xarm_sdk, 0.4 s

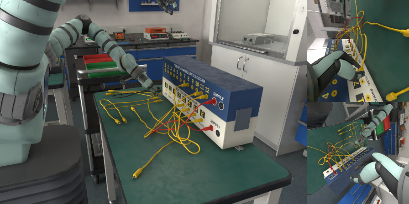R 503 -98 452, 45 -38 -80, 0 90 -43, 9, tips 13 24 104, 13 54 105, 5 37 63. L 564 195 77, 65 5 -76, -13 99 -5, 2, tips 13 -30 104, 13 -50 105, 6 -38 53. Base. Camera 218 -733 458, 31 87 -39, 94 -34 -1
right.set_servo_cartesian([503.5, -97.8, 452.0, -151.8, 24.2, -167.5])
right.set_gripper_position(91)
right.move_thumb(12.8, 24.2, 104.2)
right.move_index(13.2, 54.2, 105.3)
right.move_middle(5.0, 36.6, 62.7)
left.set_servo_cartesian([564.4, 194.7, 76.9, -176.5, 40.2, -170.4])
left.set_gripper_position(20)
left.move_thumb(13.5, -29.7, 103.9)
left.move_index(13.1, -50.4, 105.4)
left.move_middle(5.7, -38.0, 53.0)
base.move(0.0, 0.0, 0.0)

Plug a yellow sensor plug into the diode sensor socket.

right.set_servo_cartesian([503.6, -97.8, 451.9, -151.8, 24.2, -167.5])
right.set_gripper_position(92)
right.move_thumb(12.9, 24.3, 104.2)
right.move_index(12.4, 55.2, 105.4)
right.move_middle(4.9, 36.6, 62.8)
left.set_servo_cartesian([586.4, 193.9, 64.3, -176.0, 40.0, -177.6])
left.set_gripper_position(0)
left.move_thumb(14.0, -37.0, 101.5)
left.move_index(14.1, -42.7, 102.9)
left.move_middle(5.7, -38.0, 52.4)
